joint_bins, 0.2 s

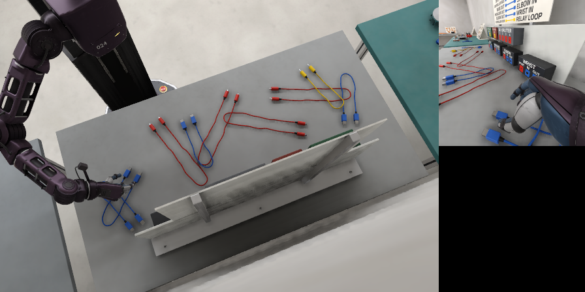R joints 25 64 -35 86 114 -54 -16, 459 -261 925, -23 58 -78, 93 37 0, 28, tips 13 11 104, 12 67 105, 5 36 62, -8 34 56, -18 33 50. Torso joints 724. Base. Camera 866 -161 2058, -24 19 -95, 67 74 -2

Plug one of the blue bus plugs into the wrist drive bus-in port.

126 119 127 118 126 128 120 88 128 128 128 128 128 128 128 128 128 128 128 128 128 128 128 128 128 128 128
